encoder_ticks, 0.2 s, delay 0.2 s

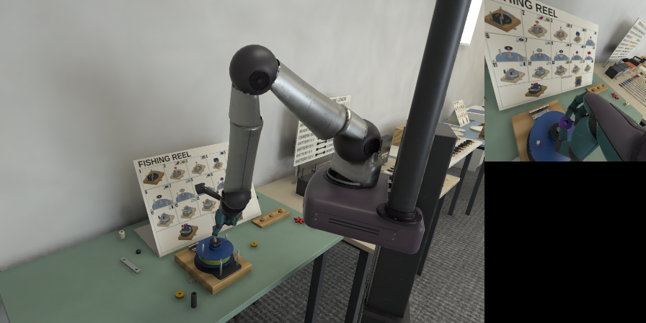R joints -48 61 -21 121 89 -22 29, 432 52 147, 28 8 -96, 27 -96 0, 12, tips 17 28 106, 17 65 108, 6 45 63, -10 43 56, -22 42 51. Torso joints 939. Base. Camera 17 857 732, 36 -86 -35, -91 -41 6
1506,2740,1815,3429,3059,1794,2374,12,17,28,106,17,65,108,6,45,63,-10,43,56,-22,42,51,939,0,0,2048

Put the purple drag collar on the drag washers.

1503,2756,1815,3419,3033,1795,2403,0,17,31,104,19,58,105,6,44,63,-10,42,56,-21,41,51,939,0,0,2048
